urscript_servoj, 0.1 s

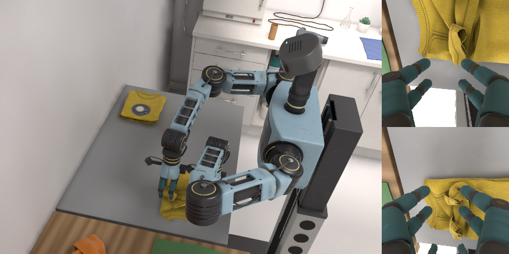R joints 94 -9 -104 72 -81 70 -10, 418 150 75, 0 12 -99, 0 -99 -12, 44, tips 19 -30 131, 19 30 131, -19 30 131, -19 -30 131. L joints 98 46 -111 143 -98 83 7, 275 146 75, 0 12 -99, 0 -99 -12, 44, tips 19 30 131, 19 -30 131, -19 -30 131, -19 30 131. Torso joints 712. Base. Camera 274 1063 1152, 8 -76 -64, -98 -18 10
servoj([1.6332, -0.1613, -1.8201, 1.2598, -1.4101, 1.2233, -0.1814]) # right
rq_move(156) # right
set_thumb([0.019, -0.030, 0.131]) # right
set_index([0.019, 0.030, 0.131]) # right
set_middle([-0.019, 0.030, 0.131]) # right
set_ring([-0.019, -0.030, 0.131]) # right
servoj([1.7090, 0.8032, -1.9310, 2.4917, -1.7077, 1.4566, 0.1200]) # left
rq_move(154) # left
set_thumb([0.019, 0.030, 0.131]) # left
set_index([0.019, -0.030, 0.131]) # left
set_middle([-0.019, -0.030, 0.131]) # left
set_ring([-0.019, 0.030, 0.131]) # left
set_torso([0.712])
set_base([0.000, 0.000, 0.0000])

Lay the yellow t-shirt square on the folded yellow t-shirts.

servoj([1.6416, -0.1592, -1.8131, 1.2651, -1.4041, 1.2322, -0.1797]) # right
rq_move(155) # right
servoj([1.7177, 0.8048, -1.9176, 2.4935, -1.6873, 1.4648, 0.1174]) # left
rq_move(153) # left
set_index([0.019, -0.031, 0.131]) # left
